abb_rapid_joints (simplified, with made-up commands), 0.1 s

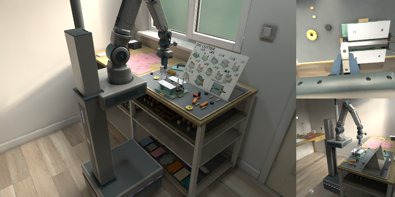R joints 10 17 8 136 -6 27 3, 400 -19 170, 0 -1 -100, 0 -100 1, 15. Torso joints 587. Base. Camera -501 -1021 738, 51 68 -52, 79 -61 -2
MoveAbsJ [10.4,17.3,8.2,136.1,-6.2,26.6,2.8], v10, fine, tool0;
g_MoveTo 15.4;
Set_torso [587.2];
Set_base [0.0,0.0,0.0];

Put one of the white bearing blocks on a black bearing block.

MoveAbsJ [9.7,19.7,7.5,136.4,-7.1,24.1,3.6], v100, fine, tool0;
g_MoveTo 0.5;
